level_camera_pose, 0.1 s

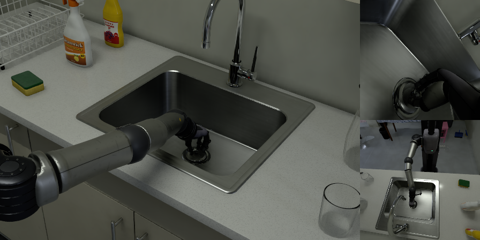R 74 950 1222, 6 100 6, 68 -9 73, 24, tips 13 20 105, 17 57 107, 3 57 105, -10 50 102. Camera 1716, 1 57 82, 100 -3 0
R519737556506600506568491573024t500500500i500500500m500500500r500500500

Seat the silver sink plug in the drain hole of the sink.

R519734555506600506568491573050t500488500i500514498m500514500r500521500
